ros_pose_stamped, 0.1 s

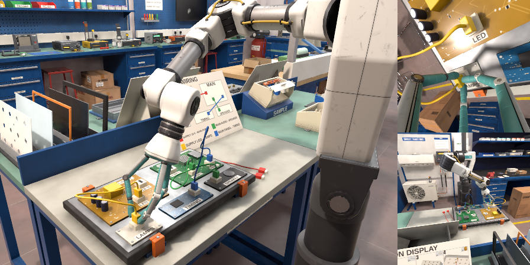R 413 88 920, 15 44 -88, -94 -20 -26, 11, tips 0 -18 198, 1 1 194, -15 9 199. Base. Camera 36 580 1377, 39 -84 -37, -90 -43 2
pose: {position: {x: 0.4127, y: 0.0880, z: 0.9201}, orientation: {x: -0.771, y: 0.589, z: 0.078, w: 0.228}}
gripper: {position: 0.0114}
thumb: {thumb_x: 0.0000, thumb_y: -0.0181, thumb_z: 0.1978}
index: {index_x: 0.0008, index_y: 0.0007, index_z: 0.1941}
middle: {middle_x: -0.0150, middle_y: 0.0086, middle_z: 0.1988}
base: {forward: 0.0000, left: 0.0000, turn_left: 0.000}

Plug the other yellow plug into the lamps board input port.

pose: {position: {x: 0.4139, y: 0.0902, z: 0.9233}, orientation: {x: -0.782, y: 0.603, z: 0.050, w: 0.151}}
gripper: {position: 0.0138}
thumb: {thumb_x: 0.0000, thumb_y: -0.0191, thumb_z: 0.1978}
index: {index_x: 0.0027, index_y: 0.0017, index_z: 0.1942}
middle: {middle_x: -0.0155, middle_y: 0.0080, middle_z: 0.1982}
base: {forward: 0.0001, left: 0.0000, turn_left: 0.000}
